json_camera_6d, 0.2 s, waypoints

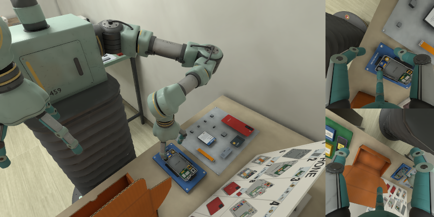R -261 70 403, 4 74 67, 75 -46 48, 142, tips 0 -82 147, 71 41 147, -71 41 147. L 21 138 695, 8 65 76, 97 -22 9, 76, tips 0 45 147, 39 -22 147, -42 -24 148. Base. Camera 608, -4 -75 -66
{"right": {"position": [-0.261, 0.070, 0.403], "rotation": [-0.665, -0.478, 0.573, 0.746, -0.465, 0.478], "gripper": 0.142, "thumb": [0.000, -0.082, 0.147], "index": [0.071, 0.041, 0.147], "middle": [-0.071, 0.041, 0.147]}, "left": {"position": [0.021, 0.138, 0.695], "rotation": [-0.223, -0.728, 0.649, 0.971, -0.221, 0.086], "gripper": 0.076, "thumb": [0.000, 0.045, 0.147], "index": [0.039, -0.022, 0.147], "middle": [-0.042, -0.024, 0.148]}, "base": [0.000, 0.000, 0.000]}

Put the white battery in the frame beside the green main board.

{"right": {"position": [-0.260, 0.070, 0.403], "rotation": [-0.666, -0.478, 0.573, 0.745, -0.465, 0.478], "gripper": 0.142, "thumb": [0.000, -0.082, 0.147], "index": [0.071, 0.041, 0.147], "middle": [-0.071, 0.041, 0.147]}, "left": {"position": [0.021, 0.138, 0.695], "rotation": [-0.223, -0.729, 0.647, 0.971, -0.222, 0.085], "gripper": 0.074, "thumb": [0.000, 0.044, 0.147], "index": [0.039, -0.023, 0.146], "middle": [-0.040, -0.023, 0.147]}, "base": [0.000, 0.000, 0.000]}
